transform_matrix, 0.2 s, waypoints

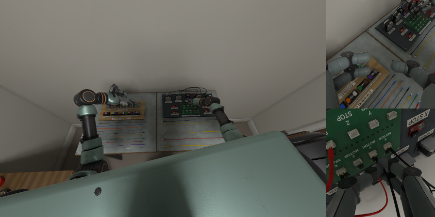R 555 -337 62, 56 26 -79, 29 83 47, 0, tips 0 -2 145, 12 4 149, -12 0 146. L 552 102 268, 37 -65 -67, -87 -50 0, 29, tips 0 23 130, 12 -23 130, -12 -23 131. Base. Camera 119 -15 812, 50 -11 -86, -22 -98 0
right matrix: -0.779 0.290 0.557 0.555 0.493 0.831 0.257 -0.337 -0.388 0.474 -0.790 0.062; gripper: 0.000; thumb: 0.000 -0.002 0.145; index: 0.012 0.004 0.149; middle: -0.012 0.000 0.146
left matrix: 0.332 -0.869 0.368 0.552 -0.580 -0.496 -0.646 0.102 0.744 0.001 -0.669 0.268; gripper: 0.029; thumb: 0.000 0.023 0.130; index: 0.012 -0.023 0.130; middle: -0.012 -0.023 0.131
base: 0.000 0.000 0.000

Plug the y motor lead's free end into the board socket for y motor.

right matrix: -0.779 0.290 0.555 0.554 0.492 0.832 0.256 -0.338 -0.388 0.473 -0.791 0.062; thumb: 0.000 0.002 0.142; index: 0.012 -0.003 0.145; middle: -0.012 -0.003 0.144
left matrix: 0.332 -0.869 0.368 0.553 -0.580 -0.496 -0.647 0.102 0.744 0.002 -0.668 0.268; index: 0.012 -0.023 0.131; middle: -0.012 -0.022 0.131
